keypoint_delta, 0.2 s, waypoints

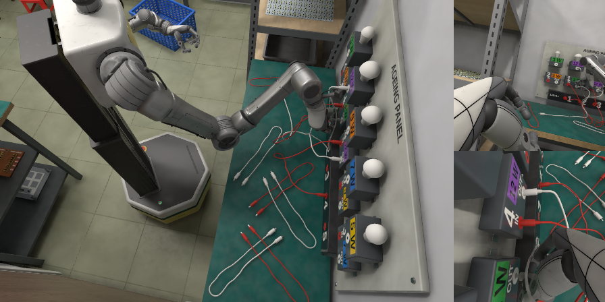R 375 867 555, 75 55 36, -19 70 -69, 0, tips 18 39 122, 19 62 124, 7 48 67, -11 46 60. L -174 929 982, 48 52 -71, -86 42 -27, 11, tips 17 -32 122, 18 -70 124, 7 -47 80, -11 -44 71. Base. Camera 1868, -2 90 45, 100 2 0

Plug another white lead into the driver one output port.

R501500500t504529485i506472481m500500502r500500501 L500500500497502499504498501t500500500i500500499m500500500r500500500 B500500500
